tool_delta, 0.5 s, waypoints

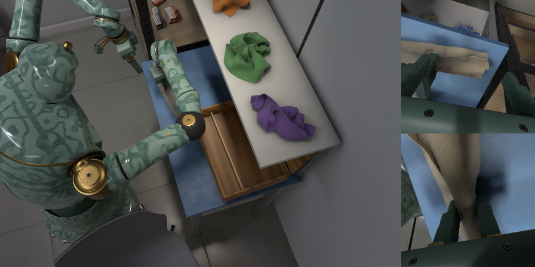R -124 1111 684, -1 100 0, 91 1 41, 23. L -239 1008 734, 26 97 -2, -31 10 95, 100. Base. Camera 1144, 0 92 40, 100 0 0

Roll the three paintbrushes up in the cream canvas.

R498510458500500503487 L500500500500500499500 B500500500
